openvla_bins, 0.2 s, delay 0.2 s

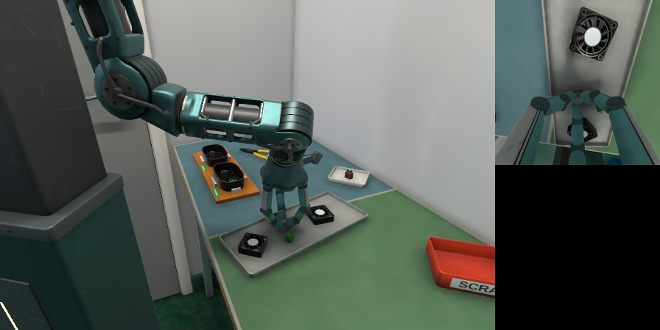R 77 116 630, 4 90 43, 7 43 -90, 9, tips 0 -12 153, 12 7 152, -11 6 153. Base. Camera 1210, -4 -90 -43

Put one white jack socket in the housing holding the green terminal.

128 119 124 128 128 128 0 128 128 128 128 128 128 128 128 128 128 128 128
